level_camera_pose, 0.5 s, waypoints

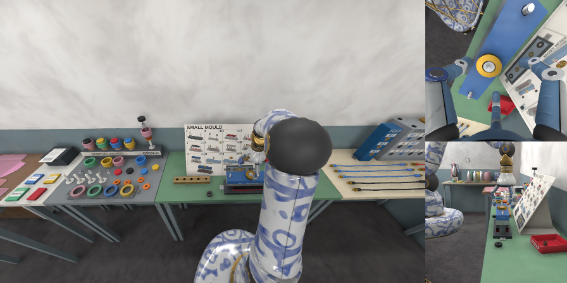R 194 568 453, -1 100 -1, -7 1 100, 91, tips 0 -55 147, 46 27 147, -46 27 146. Base. Camera 702, 0 65 76, 100 0 0
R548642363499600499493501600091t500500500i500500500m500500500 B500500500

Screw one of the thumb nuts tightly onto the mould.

R570636360499600499449500586058t500517500i486492500m514492500
